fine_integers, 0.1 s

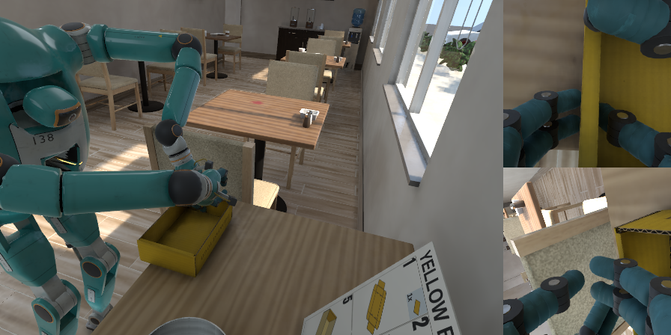R 557 103 108, -1 86 -51, -18 -50 -84, 4, tips 0 -11 145, 12 10 147, -12 10 147. L 502 109 26, 44 -1 -90, -1 -100 1, 6, tips 0 12 144, 12 -12 146, -12 -11 146. Base. Camera 818 -531 553, -24 84 -48, 95 30 6
55712,10285,10807,-21011,1876,1261,380,0,-1082,14512,1151,1027,14657,-1151,989,14657,50244,10915,2551,30518,-80,7015,643,0,1211,14435,1152,-1152,14561,-1151,-1132,14570,0,0,0

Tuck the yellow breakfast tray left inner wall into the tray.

55765,12105,9921,-20843,1916,1146,430,0,-1108,14523,1151,1017,14661,-1152,979,14660,50227,10915,2503,30517,-80,7006,0,0,838,14278,1151,-860,14448,-1151,-825,14464,5,-3,-1
